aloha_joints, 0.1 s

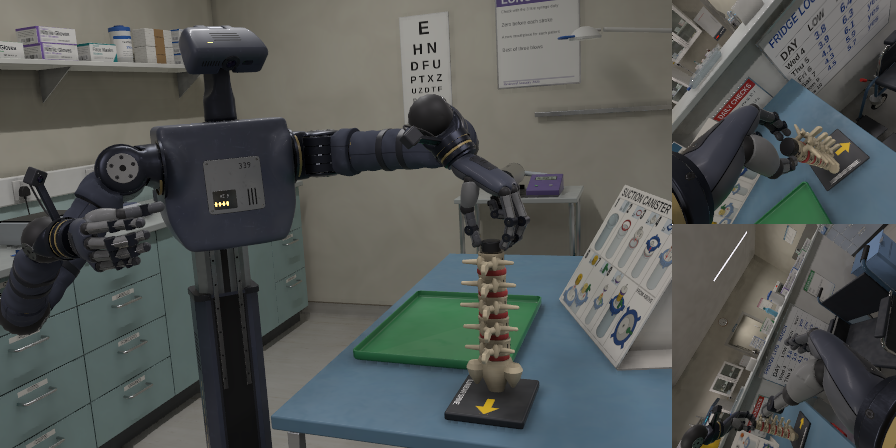R joints 16 41 2 115 -105 33 -101, 576 -237 354, 36 92 17, 93 -35 -9, 96, tips 15 -12 123, 21 106 124, 4 106 125, -13 107 122, -28 104 102. L joints 91 39 -77 81 53 -91 70, 672 268 265, 0 0 -100, -85 -53 0, 33, tips 15 -22 125, 23 -71 126, 6 -71 125, -10 -40 66, -21 -39 59. Torso joints 741. Camera 1570 -343 492, -92 36 -17, 38 92 -7
[1.584, 0.674, -1.348, 1.420, 0.926, -1.594, 1.220, 0.35, 0.015, -0.022, 0.125, 0.023, -0.071, 0.126, 0.006, -0.071, 0.125, -0.010, -0.040, 0.066, -0.021, -0.039, 0.059, 0.271, 0.714, 0.042, 2.010, -1.829, 0.575, -1.760, 1.00, 0.015, -0.012, 0.123, 0.021, 0.106, 0.124, 0.004, 0.106, 0.125, -0.013, 0.107, 0.122, -0.028, 0.104, 0.102, 0.741]

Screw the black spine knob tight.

[1.588, 0.544, -1.377, 1.283, 0.865, -1.810, 1.541, 0.24, 0.015, -0.029, 0.125, 0.023, -0.065, 0.126, 0.006, -0.067, 0.126, -0.010, -0.041, 0.066, -0.021, -0.039, 0.059, 0.254, 0.708, 0.040, 2.005, -1.814, 0.561, -1.790, 1.00, 0.015, -0.012, 0.123, 0.021, 0.106, 0.124, 0.004, 0.106, 0.125, -0.013, 0.107, 0.122, -0.028, 0.104, 0.102, 0.749]
